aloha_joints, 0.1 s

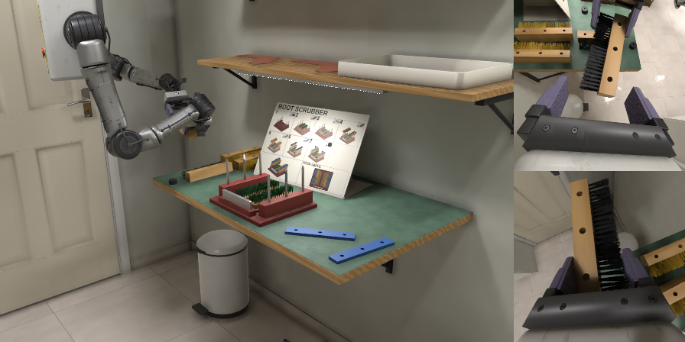R joints 6 7 -13 106 56 -92 115, 417 -61 171, 1 77 -64, 100 0 0, 69. L joints 39 51 -69 112 -91 39 -46, 417 110 207, 7 -79 -61, -100 -8 -1, 92. Torso joints 527. Base. Camera -114 -1994 638, 36 88 -31, 92 -39 -3
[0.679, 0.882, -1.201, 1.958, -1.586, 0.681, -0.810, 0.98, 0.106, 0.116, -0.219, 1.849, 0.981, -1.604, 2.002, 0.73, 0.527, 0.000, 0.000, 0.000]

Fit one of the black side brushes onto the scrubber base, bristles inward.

[0.640, 0.935, -1.192, 2.034, -1.789, 0.597, -0.551, 0.98, 0.066, 0.139, -0.157, 1.900, 0.980, -1.583, 2.041, 0.61, 0.527, 0.000, 0.000, 0.000]
